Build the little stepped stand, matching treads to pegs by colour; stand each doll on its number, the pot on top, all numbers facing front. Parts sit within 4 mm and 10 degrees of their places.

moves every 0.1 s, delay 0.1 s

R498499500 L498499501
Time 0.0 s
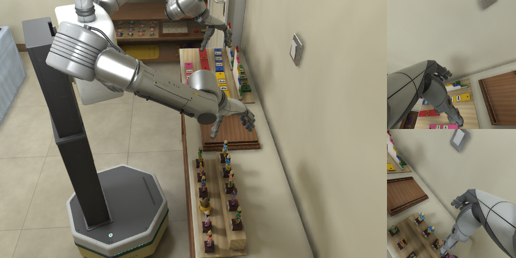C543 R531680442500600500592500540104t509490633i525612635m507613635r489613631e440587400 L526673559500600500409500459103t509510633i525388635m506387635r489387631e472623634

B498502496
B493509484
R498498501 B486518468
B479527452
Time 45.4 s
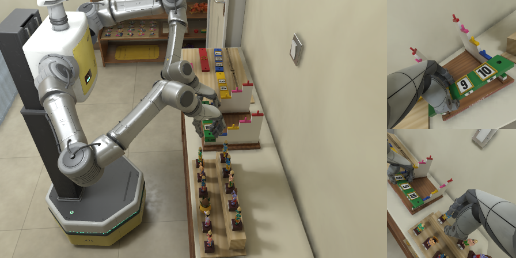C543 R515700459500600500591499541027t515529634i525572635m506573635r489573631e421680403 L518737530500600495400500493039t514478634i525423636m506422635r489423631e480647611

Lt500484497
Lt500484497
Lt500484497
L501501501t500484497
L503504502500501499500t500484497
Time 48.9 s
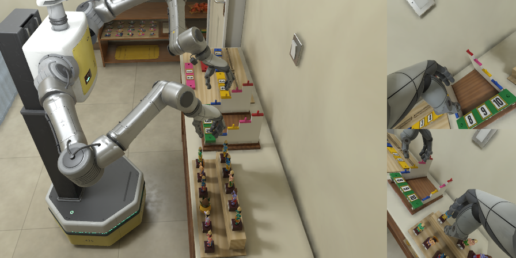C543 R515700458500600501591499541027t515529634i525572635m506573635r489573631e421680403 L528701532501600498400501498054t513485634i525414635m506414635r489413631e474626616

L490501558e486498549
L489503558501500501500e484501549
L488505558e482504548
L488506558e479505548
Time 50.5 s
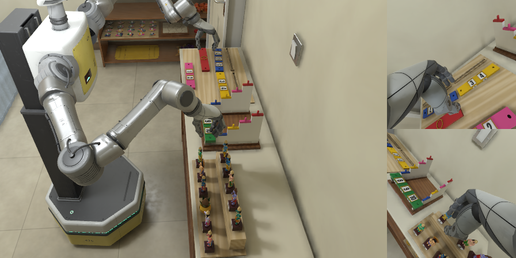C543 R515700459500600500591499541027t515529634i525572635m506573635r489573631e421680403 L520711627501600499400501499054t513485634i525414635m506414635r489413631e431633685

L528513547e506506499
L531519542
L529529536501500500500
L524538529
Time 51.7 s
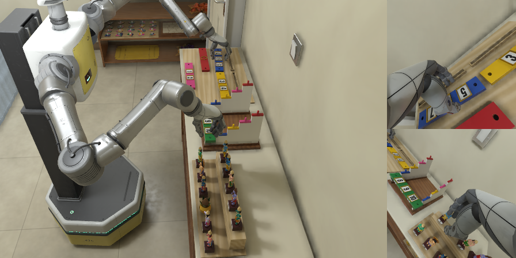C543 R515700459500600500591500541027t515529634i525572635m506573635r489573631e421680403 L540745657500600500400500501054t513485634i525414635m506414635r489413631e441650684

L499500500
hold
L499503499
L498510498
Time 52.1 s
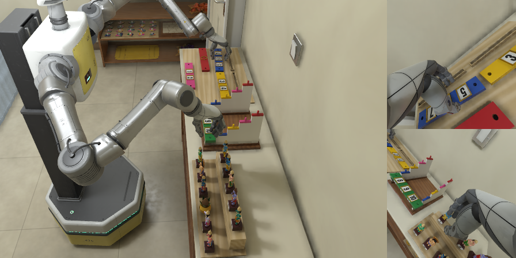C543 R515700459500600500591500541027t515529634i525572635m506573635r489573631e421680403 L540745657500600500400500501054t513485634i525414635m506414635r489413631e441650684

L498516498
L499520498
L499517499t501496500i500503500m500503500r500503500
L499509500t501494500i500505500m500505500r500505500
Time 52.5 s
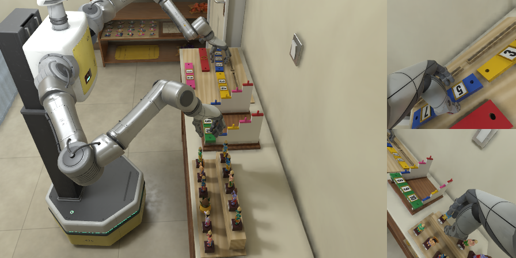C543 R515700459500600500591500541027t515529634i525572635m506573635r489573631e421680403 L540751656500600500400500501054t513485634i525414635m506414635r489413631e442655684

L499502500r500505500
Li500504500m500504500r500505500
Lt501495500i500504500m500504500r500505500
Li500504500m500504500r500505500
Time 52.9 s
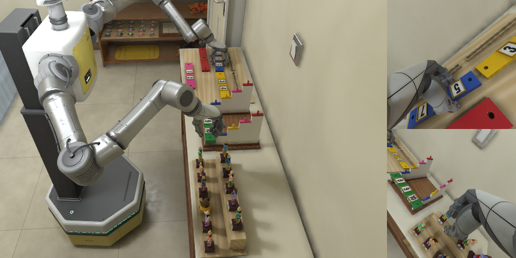C543 R514700459500600500591499541027t515529634i525572635m506573635r489573631e421680403 L540753656500600500400500501046t513482634i525419635m506419635r489419631e443657684

Lt501495500i500504500m500504500r500505500
Lt501494500i500504500m500504500r500505500
Lt500499499i500504500m500505500r500499500
Li500504500m500499500r500499500
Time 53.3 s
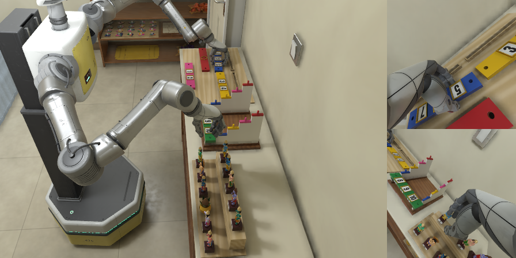C543 R515700459500600500591499541027t515529634i525572635m506573635r489573631e421680403 L540753656500600500400500501042t513482634i525424635m506424635r489424631e443656683

Lt501492499i499501500m500501500r500501500
Lt501484498i499503499m500501499
Lt502479497i499505499m500504499
L499501500t501481497i499507499r500503499
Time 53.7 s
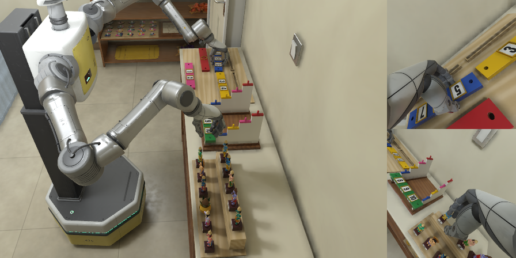C543 R515700459500600500591499541027t515529634i525572635m506573635r489573631e421680403 L540753656500600500400500501040t513481634i525425635m506424635r489424632e443657684

L500495500t501482497i499508498m500505499
L500484500t501483497
R501497506500497500500t500498500i500502500m500502500r500502500 L500473496500502500500t501483497
R502493515500494500500 L499466488501507500500t501483497e501474495
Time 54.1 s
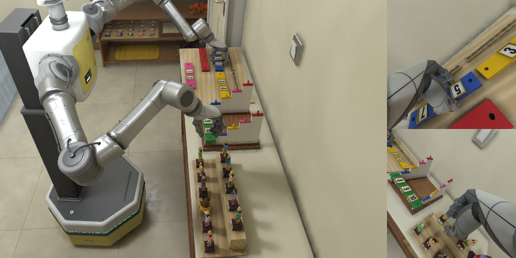C543 R515700459500600500591500541027t515529634i525572635m506573635r489573631e421680403 L540751656500600500400500501039t514480634i525425635m506424635r489424631e442655684

R507492529500489500500t499496500i500504500m500503500r500503500 L499467479501513500500t501483497e505472491
R512495542500484500500t499495500i500505500m500504500r500504500 L501471471501517500500t501483497e508474488
R515499551500481500500t499497500i500503500m500503500r500503500 L502477467501520500500t501483497e512476484
R515501554500480500500t499495500i500505500m500505500r500505500 L501481465501521500500t501483497
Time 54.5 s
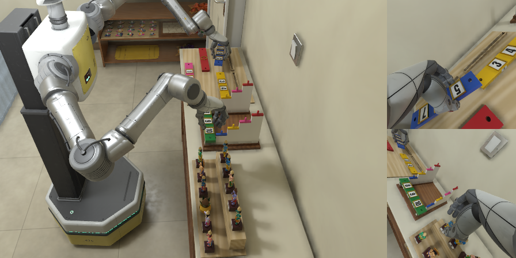C543 R518698470500600500584500554035t514525634i525576635m506577635r489577631e431681409 L540738649501600501401500517039t514480634i524425635m506424635r489424631e442645681

R514501556500481499500t500497500i500502500m500502500r500503500 L497483464501520500500t501483497e511484486
R513501556500482499500t499495500i500505500m500505500r500505500 L493486460501520500500t500483497e510492489
R513502556501483499500t500498500i500502500m500502500r500502500 L489492456501521500500t500483497e512495488
R513503556501484500500t499495500i500505500m500505500r500504500 L486498451501521499500t500483497e514496486
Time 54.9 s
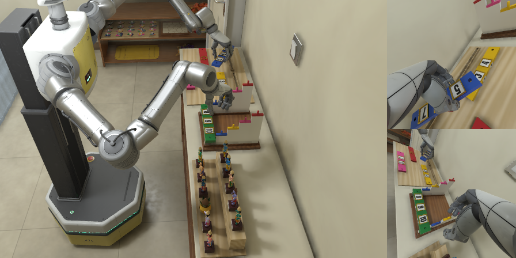C543 R525699492500600500567500575044t514521634i525581636m506581635r489582631e447683422 L540732634501600502411500545039t514480634i524425635m506424635r489424631e446638677

R513503556500485500500t500498500i500502500m500502500r500502500 L481503448501520499500t500483497e515498486
R512503556500486499500t499497500i500503500m500503500r500503500 L477506448501520500500t500483497
R511502557501487499500 L474506450500521500500t500483497
R510503557501488499500 L472506452500521499500t500483497
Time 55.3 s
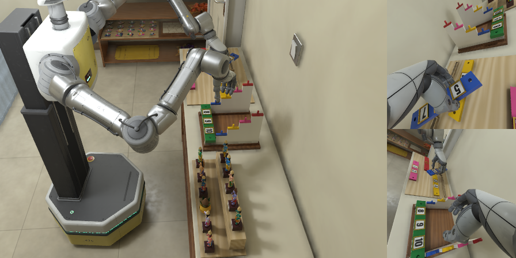C543 R531700516499600500548501588051t513517634i525585636m506585635r489585631e461683439 L533733614503600503428500569039t514480634i524425635m506424635r489424631e450636672

R509504556501487499500 L472505454500520499500t500483497m500506498
R507507556500487499500 L472505456500520500500t500483497e515499483
R505511555500486499500 L471505457500520500500t500483497e516498481
R500515555500486499500 L471505457500521499500t500483497i500508499
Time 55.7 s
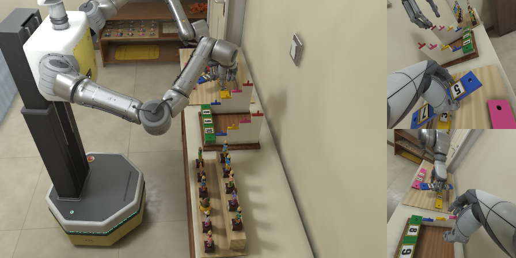C543 R536702540499600500531500595054t513516634i525586636m506586635r489586631e471682459 L522735595504600502451500587039t514480634i524425635m507424635r489424631e455636667

R493521551501485499500 L471505458500521499500t500483497
R485529545501485499500 L470507459500520499500t500483497
R480535537501486499500 L473509464501518499500t500483497
R476540529500487500500 L480510471500514500500t500483497e515511484
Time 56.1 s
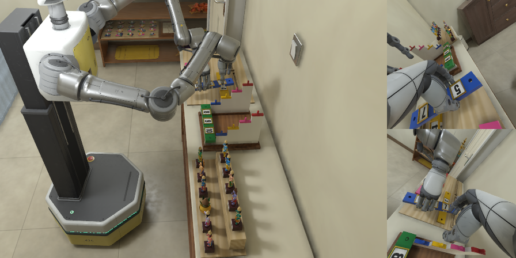C543 R534711561500600500510500600054t513516634i525586636m506586635r489586631e474684477 L510738578506600501479501598039t514480634i525425635m507424635r489424631e460638661

R477542522500489500500 L487508481500508500500t499483497e511509488
R483541514501492500500 L494504491500503500500t499483497e506507494
R490532507501496500500 L497501498t499483497
R495517502 Lt499483497
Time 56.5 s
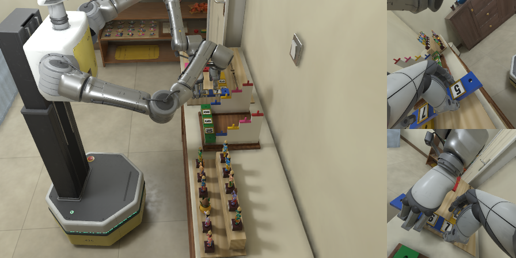C543 R526729572500600500494500600054t513516634i525586636m506586635r489586631e473693484 L505742570507600500493500600039t514480634i525425635m507424635r489424631e464640656

R498505500 Lt499483497
Lt499483497
Lt499483497
Lt499483497
Lt499483497
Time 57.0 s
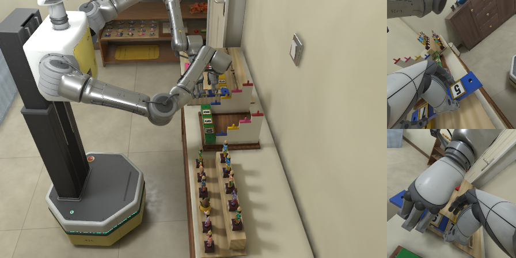C543 R526733573500600500493500600054t513516634i525586636m506586635r489586631e472696484 L505742570506600500492500600039t514480634i525425635m507424635r489424631e464640656

Lt499483497
Lt499483497
R498499497 L498499497t499483497
Lt499483497
R499499497 L498499497t499483497
Lt499483497
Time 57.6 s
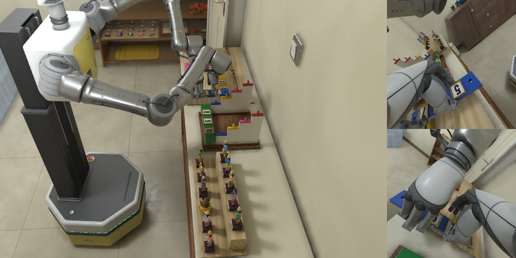C543 R526733572500600500493500600054t513516634i525586636m506586635r489586631e472696484 L505742570506600500492500600039t514480634i525425635m507424635r489424631e464640656

Lt499483497
Lt499483497
R499504499501499499500 Lt499483497
R499511499502499498500 Lt499483497
R499517498502500498500 Lt499483497i499508498
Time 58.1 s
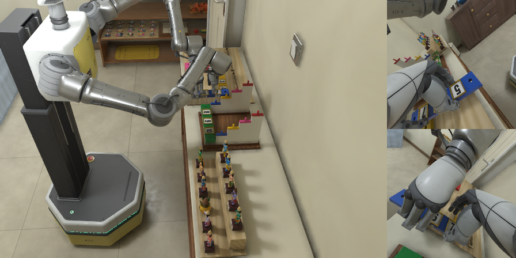C543 R526735572501600501492499600054t513516634i525586636m506586635r489586631e472696484 L505742570506600500492500600039t514480634i525425635m507424635r489424631e464640656

R499519498501500498500t500502500i500499500r500499500 Lt499483497
R498514499t501505500i500496500m500496500r500496500 Lt499483497
R498508500t501505500i500495500m500495500r500495500 Lt499483497
Rt501505500i500495500r500495500 Lt499483497
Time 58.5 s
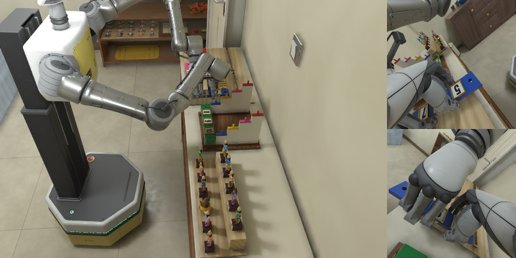C543 R526742572502600502492498600048t513519634i525583636m506584635r489584631e470701483 L505742570506600500492500600039t514480634i525425635m507424635r489424631e464640656

Rt501504500i500495500m500495500r500495500 Lt499483497
Ri500494500m500496500r500495500 Lt499483497
Rt500499500i500499500m500495500r500495500 Lt499483497
Rt500504499i500498499m500501500r500499500 Lt499483497
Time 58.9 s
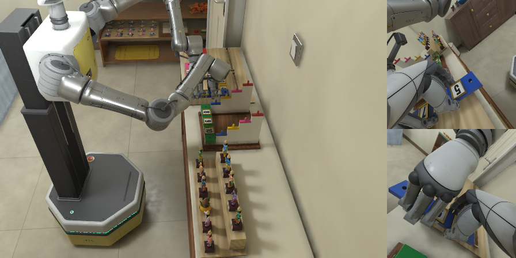C543 R526742572503600502492498600042t514521634i525579636m506579635r489578632e470701483 L505742570506600500492500600039t514480634i525425635m507424635r489424631e464640656

Rt501511498i499495498m500500499r500499500 Lt499483497
Rt501517497i499492498m500498499r500498499 Lt499483497
Rt501516497m500496499 Lt498483497r500502500
Rt501515497i500491499 Lt498483497
Rt501515497 Lt498483497
Rt501515497 Lt498483497r500503499
Rt501515497 Lt498485497i500507498m500505498
Rt501515497i499491498 Lt499493499i500503499m500502499r500501500
R499498499t501515497 L498498499t500501500i499500500m500499500r500499500
Rt501515497 Li500499500
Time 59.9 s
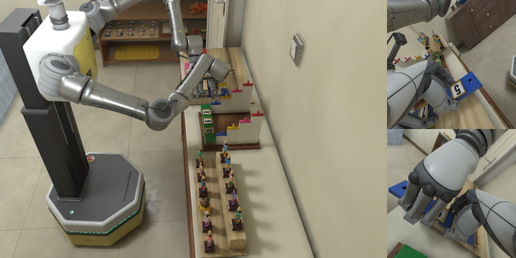C543 R526742572503600502492498600039t514523634i525578635m507579635r489578631e470701483 L505742570506600500492500600039t513480634i525425635m507424635r489424631e464640656

Rt501515497 Li500499500m500499500r500499500
Rt501515497 Lt500501500i500499500m500499500r500499500
Rt501515497 Li500498500m500498500r500498500
Rt501515497 Lt499505500i500494500m500494500r500493500
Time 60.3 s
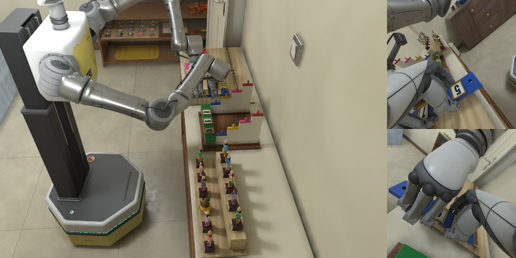C543 R526742572503600502492498600039t514523634i525578635m507579635r489578631e470701483 L505741570506600500492500600043t513482634i525423635m507422635r489422631e464640656

Rt501515497r500498500 Li500492500m500492500r500491500
Rt501515497 L498492499t500502500i500493500
Rt501515497 L498481499t500499500
R498498499t501515497 L494469501500496500500
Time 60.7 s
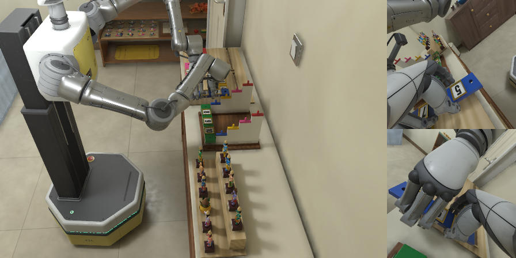C543 R526742572503600502492498600039t514523634i525578635m507579635r489578631e470701483 L505741570506600500492500600055t513486634i525415635m507415635r489414631e464640656

Rt501515497 L488462503500490500500e484468505
Rt501515497 L482463508501484500500e478471513
Rt501515497 L479468512500482500500
Rt501515497 L480480522500480500500
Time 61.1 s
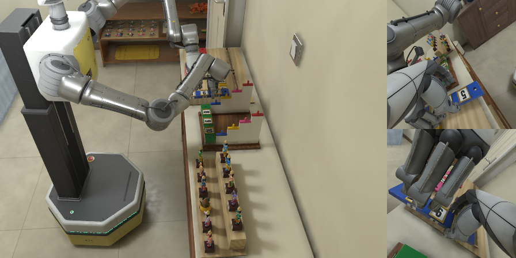C543 R526742572503600502492498600039t514523634i525578635m507579635r489578631e470701483 L501727572507600501480500598054t513485634i525414635m507414635r489413631e457629661

Rt501515497r500497499 L484491531500480500500
Rt501515497 L493503538500480500500
Rt501515497 L504511541500481500500
Rt501515497r500498500 L514517536500484500500
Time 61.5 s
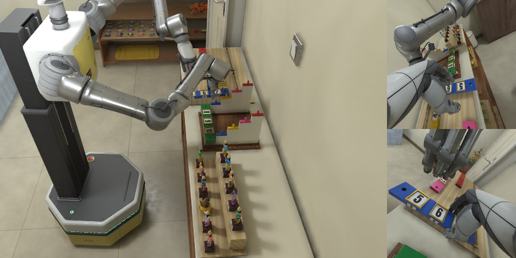C543 R526742572503600502492498600039t514523634i525578635m507579635r489578631e470701483 L496722584507600503453500588054t513485634i525414635m507414635r489413631e444635677

Rt501515497 L519520529500487500500
Rt501515497 L515516518500492500500
R499498498t501515497 L507509507
R498491496500501500500t501515497
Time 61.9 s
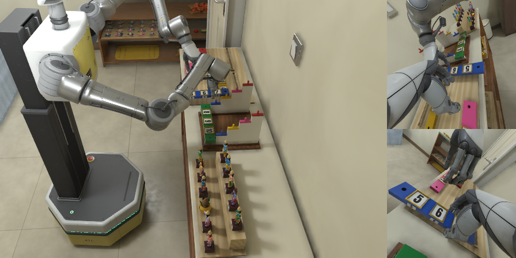C543 R526742572503600502492498600039t514523634i525578635m507579635r489578631e470701483 L502729597505600504437500578054t513485634i525414635m507414635r489413631e440642682

R497480493500503500500t500515497
R500466490500507500500t500515497 L498499499
R504454488500510501500t500515497e506478488
R507447487500512501500t500515497e508472489
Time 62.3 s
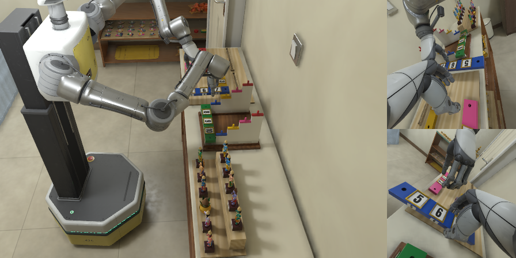C543 R526735570503600502497498600039t514523634i525578635m507579635r489578631e470699480 L503730597506600504437500578054t513485634i525414635m507414635r489413631e440643682

R509445487500512501500t500515497
R510446484500514501500t500515497
R510448481500515501500t500515497
R509454475500517501500t500515497
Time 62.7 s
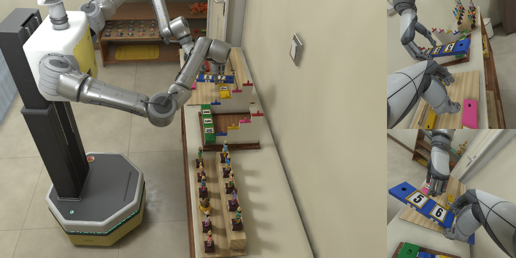C543 R530713564502600501515498599039t514523634i525578635m507579635r489578631e473688474 L503730597506600504437500578054t513485634i525414635m507414635r489413631e440643682

R508463470500518501500t500515497
R506475465500519501500t500515497
R505485461500519501500t500515497
R503495459500519501500t500515497
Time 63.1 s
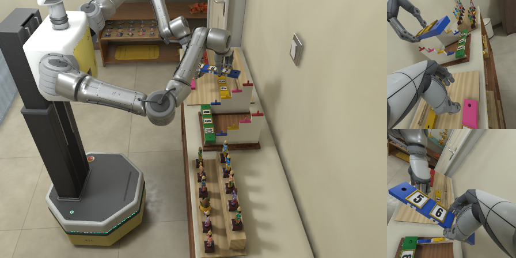C543 R533698553501600501539499592039t514523634i525578635m507579635r489578631e473681466 L503730597506600504437500578054t513485634i525414635m507414635r489413631e440643682

R502503457500519501500t500515497
R500508459501519501500t500515497
R498510461501519501500t500515497r500497499
R496511465500519501500t500515497
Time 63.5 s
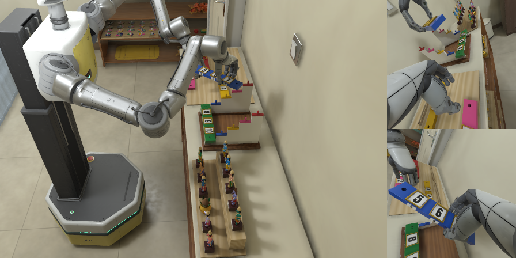C543 R534698536500600502563499577039t514523634i525578635m507579635r489578631e468684453 L503730597506600504437500578054t513485634i525414635m507414635r489413631e440643682

R495511469500519501500t500515497
R493512474500519501500t500516497r500498500
R491512478500519501500t500516497
R489513482500519501500t500516497
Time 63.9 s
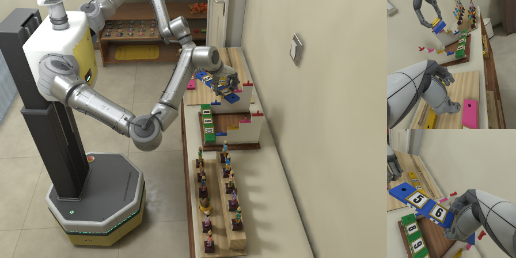C543 R532703523500600503582499557039t514523634i525578635m507579635r489578631e462689443 L503730597506600504437500578054t513485634i525414635m507414635r489413631e440643682

R488513484501519501500t500515497
R488515487501519501500t500515497
R489518489500519501500t500515497
R492526491500518501500t500515497
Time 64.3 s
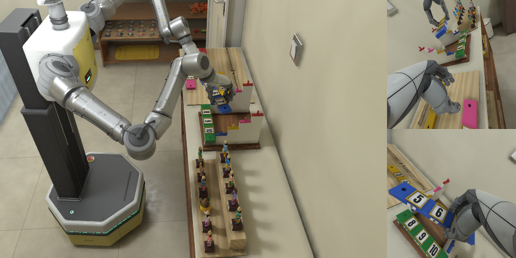C543 R528709516499600504595499532039t514523634i525578635m507579635r489578631e457694439 L503730597506600504437500578054t513485634i525414635m507414635r489413631e440643682

R498534491500517500500t500515497e492520501
R504538494500513500500t500515497
R510535497500507500500t500515497
R509524500t500515497
